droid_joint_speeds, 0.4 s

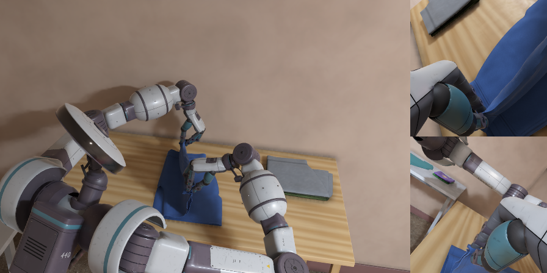R joints 93 51 -44 113 127 -79 -53, 575 -100 158, -14 37 -92, -34 86 39, 0, tips 20 45 154, 29 63 155, 6 61 153. L joints 123 23 -74 56 87 -90 -36, 928 150 94, -16 38 -91, -33 85 41, 0, tips 22 -43 154, 28 -65 155, 6 -62 154. Torso joints 268. Base. Camera -624 -811 1224, 75 42 -52, 51 -86 5

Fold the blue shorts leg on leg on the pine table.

[0.21, -0.15, -0.08, 0.12, -0.11, 0.05, 0.32, 1.00, 0.000, 0.000, 0.000, 0.000, 0.000, 0.000, 0.000, 0.000, 0.000, 0.01, 0.17, 0.02, 0.16, 0.11, 0.05, 0.00, 1.00, 0.000, 0.000, 0.000, 0.000, 0.000, 0.000, 0.000, 0.000, 0.000, -0.001, 0.000, 0.000, 0.000]
